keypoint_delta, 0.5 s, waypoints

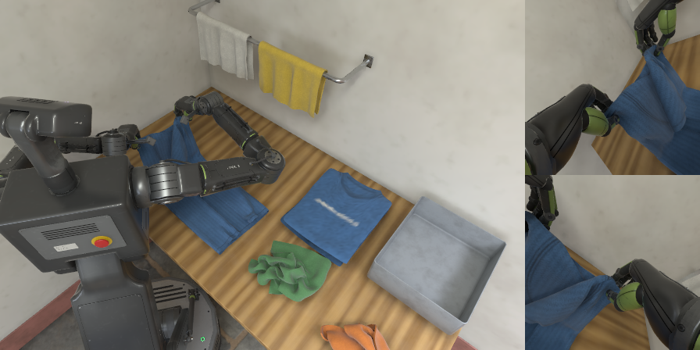R -301 908 1039, -23 95 20, -73 -31 61, 2, tips 16 45 121, 22 62 126, 4 61 125, -13 56 122, -27 57 109. L -448 909 907, -5 96 28, 13 28 -95, 1, tips 17 -44 122, 20 -62 125, 3 -58 125, -13 -54 122, -28 -56 109. Base. Camera 1924, 0 76 65, 100 0 0

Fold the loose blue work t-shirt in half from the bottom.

R506492494497499503503501497t503525486i498479491m501490495r501499500l500500500 L505490492501499508503501500t503474485i500520492m501508496r500500500 B500500500
